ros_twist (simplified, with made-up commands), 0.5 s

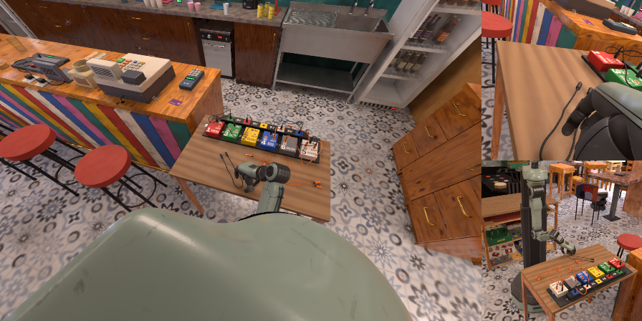R 363 251 45, -24 10 -97, 37 93 0, 45, tips 20 12 147, 20 99 147, 8 52 90, -13 48 80. Base. Head 38 57. Camera 86 43 772, 44 34 -83, 61 -79 0

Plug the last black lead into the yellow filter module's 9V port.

twist: {linear: {x: 0.081, y: 0.095, z: 0.034}, angular: {x: 0.05, y: 0.09, z: -0.67}}
gripper: {position: 0.019}
thumb: {thumb_x: 0.004, thumb_y: 0.029, thumb_z: -0.029}
index: {index_x: 0.006, index_y: -0.035, index_z: -0.023}
middle: {middle_x: 0.000, middle_y: 0.000, middle_z: 0.000}
ring: {ring_x: 0.000, ring_y: 0.000, ring_z: 0.000}
cmd_vel: {linear: {x: 0.000, y: 0.000}, angular: {z: 0.000}}
head: {pan: 0.00, tilt: 0.00}
